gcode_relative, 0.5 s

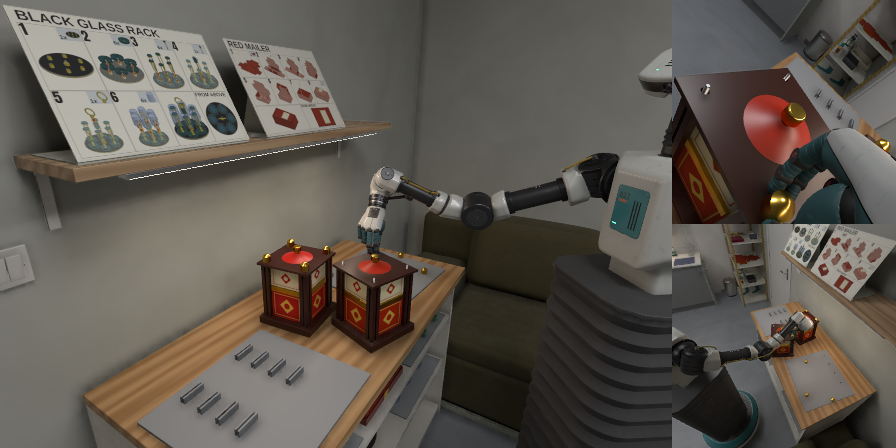R 594 -353 237, 0 0 -100, 43 90 0, 20, tips 16 28 125, 24 63 126, 7 63 126, -10 40 66, -22 39 59. Base. Camera 790 782 724, -5 -94 -33, -100 6 0

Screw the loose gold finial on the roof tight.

G91 G1 X0.1 Y-0.1 Z-0.1 A-0.1 B0.3 C-26.7 S2.8
M100 (thumb) 0.4 15.1 -4.8
M100 (index) -1.5 -8.3 -1.6
M100 (middle) -0.8 -7.0 -2.3
M100 (ring) 0.1 0.0 -5.5
M100 (little) 0.7 1.1 -3.6
